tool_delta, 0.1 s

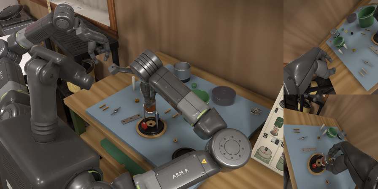R -9 597 785, 0 100 -2, 17 2 98, 33, tips 15 23 124, 24 70 125, 7 71 125, -10 42 56, -22 42 51. L -196 551 1009, 0 100 -1, -86 0 -50, 11, tips 15 -28 124, 15 -65 125, 6 -44 74, -10 -40 66, -22 -39 59. Base. Camera 745, -4 59 81, 100 6 0

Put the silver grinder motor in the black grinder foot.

R500500533500500499485t502517496i499492498m500492498r500500500l500500500 L500500500500500500499t500501500i500500500m500500500r500500500l500500500 B500500500
